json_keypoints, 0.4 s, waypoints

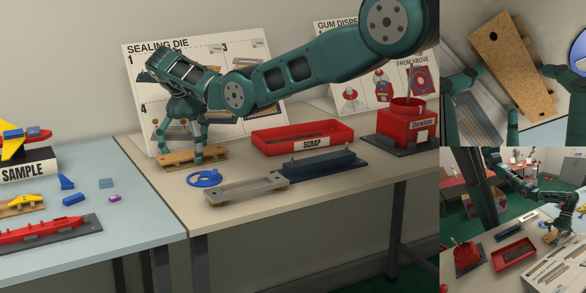R 580 -302 22, 0 1 -100, 25 97 1, 97, tips 0 -57 153, 49 28 153, -49 28 152. Base. Camera 44 813 517, 35 -86 -37, -93 -36 -4
{"arm": {"points": [579.5, -302.1, 142.5, 565.2, -358.2, 22.2, 594.1, -244.8, 22.8], "thumb": [0.0, -56.7, 152.6], "index": [49.2, 28.4, 152.6], "middle": [-49.3, 28.5, 152.4]}, "base": [0.0, 0.0, 0.000]}

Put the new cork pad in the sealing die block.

{"arm": {"points": [579.4, -302.2, 142.5, 568.4, -345.6, 22.3, 590.8, -257.5, 22.8], "thumb": [0.0, -41.7, 152.6], "index": [36.9, 21.1, 152.6], "middle": [-37.1, 21.2, 152.4]}}
